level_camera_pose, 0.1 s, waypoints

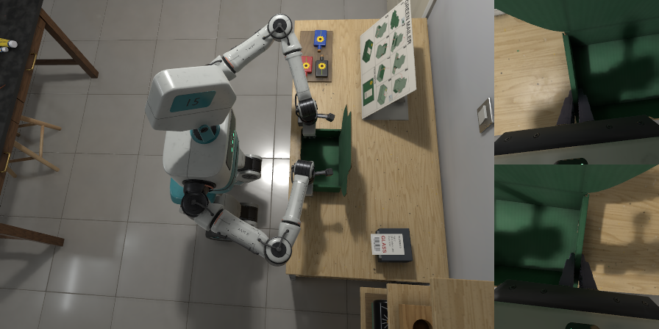R 76 1589 412, 11 99 -2, -11 -1 -99, 10. L 96 1585 652, 11 99 -1, -8 0 -100, 9. Base. Camera 1606, -11 94 31, 99 11 0
R519897353511599498489499401010 L524896413511599499492500400009 B500500500

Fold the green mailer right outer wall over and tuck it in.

R519900353510599495488496401007 L524896412510599499492500400000
